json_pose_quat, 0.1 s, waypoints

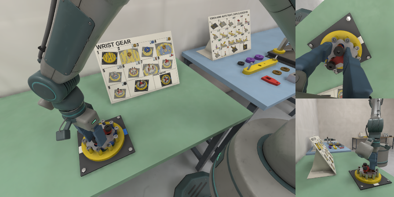R 504 371 78, 0 0 -100, 90 43 0, 36. Camera 175 368 499, 57 -45 -69, -65 -76 -4
{"arm": {"position": [0.504, 0.371, 0.078], "rotation": [0.000, 0.535, 0.845, -0.001], "gripper": 0.036}}

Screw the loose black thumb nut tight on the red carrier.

{"arm": {"position": [0.495, 0.379, 0.078], "rotation": [-0.002, 0.210, 0.978, 0.000]}}
